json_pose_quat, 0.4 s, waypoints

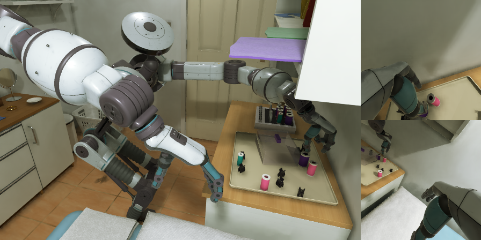R 472 -685 289, 0 0 -100, 100 0 0, 119, tips 21 -14 152, 30 130 154, 6 130 155. L 933 -183 130, -1 0 -100, -98 -18 1, 26, tips 21 -26 153, 22 -90 155, 9 -54 93. Base. Camera 551 -1133 701, -18 87 -45, 98 20 0
{"right": {"position": [0.472, -0.685, 0.289], "rotation": [0.000, 0.708, 0.707, -0.001], "gripper": 0.119, "thumb": [0.021, -0.014, 0.152], "index": [0.030, 0.130, 0.154], "middle": [0.006, 0.130, 0.155]}, "left": {"position": [0.933, -0.183, 0.130], "rotation": [0.002, 0.768, -0.641, -0.004], "gripper": 0.026, "thumb": [0.021, -0.026, 0.153], "index": [0.022, -0.090, 0.155], "middle": [0.009, -0.054, 0.093]}, "base": [0.000, 0.000, 0.000]}

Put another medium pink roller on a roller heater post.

{"right": {"position": [0.472, -0.685, 0.290], "rotation": [0.001, 0.708, 0.707, 0.000]}, "left": {"position": [0.936, -0.192, 0.104], "rotation": [0.002, 0.766, -0.643, 0.001], "gripper": 0.027, "thumb": [0.021, -0.025, 0.153]}}
